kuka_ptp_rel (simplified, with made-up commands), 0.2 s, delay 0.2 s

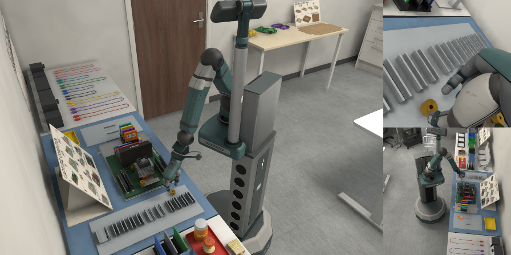R joints -88 26 129 -13 0, 65 479 56, 0 0 -100, 5 100 0, 18, tips 15 23 125, 15 70 126, 6 43 74. Torso joints 602. Base. Camera -608 1209 1064, 50 -65 -57, -80 -61 -1

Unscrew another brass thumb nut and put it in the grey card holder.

PTP_REL {A1 -0.01, A2 -0.09, A3 0.04, A4 0.03, A5 0.00}
GRIP(17.2)
SET_thumb({thumb_x 0.0, thumb_y 0.9, thumb_z 0.0})
SET_index({index_x 0.0, index_y -1.8, index_z 0.0})
